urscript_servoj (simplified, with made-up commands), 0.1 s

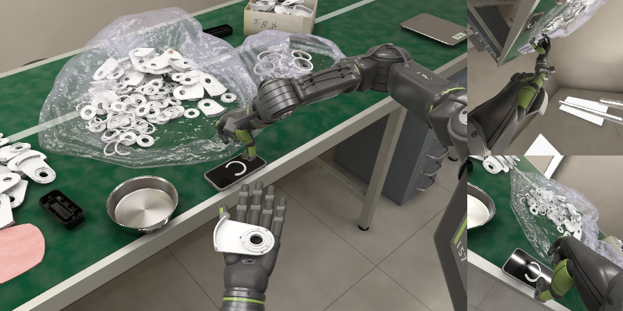R joints 56 72 -57 117 43 -91 83, 463 -402 66, 1 -2 -100, 73 -69 2, 33, tips 15 14 109, 15 80 110, 6 43 74, -10 40 66, -22 39 60. L joints 28 14 -37 103 130 -42 112, 424 -82 258, 11 -47 88, 15 88 45, 28, tips 55 -104 75, 26 -141 100, 5 -153 102, -17 -144 97, -40 -123 85. Torso joints 284. Camera 381 359 725, 8 -75 -66, -99 -11 0
right: servoj([0.9822, 1.2534, -0.9949, 2.0384, 0.7553, -1.5892, 1.4470])
right: rq_move(168)
right: set_thumb([0.015, 0.014, 0.109])
right: set_index([0.015, 0.080, 0.110])
right: set_middle([0.006, 0.043, 0.074])
right: set_ring([-0.010, 0.040, 0.066])
right: set_little([-0.022, 0.039, 0.060])
left: servoj([0.4838, 0.2401, -0.6389, 1.8044, 2.2632, -0.7263, 1.9581])
left: rq_move(180)
left: set_thumb([0.055, -0.104, 0.075])
left: set_index([0.026, -0.141, 0.100])
left: set_middle([0.005, -0.153, 0.102])
left: set_ring([-0.017, -0.144, 0.097])
left: set_little([-0.040, -0.123, 0.085])
set_torso([0.284])

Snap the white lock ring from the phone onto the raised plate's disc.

right: servoj([0.9517, 1.2488, -1.0067, 2.0260, 0.7369, -1.5608, 1.4606])
right: set_index([0.016, 0.080, 0.111])
right: set_little([-0.021, 0.039, 0.060])
left: set_index([0.027, -0.143, 0.097])
left: set_little([-0.039, -0.123, 0.085])
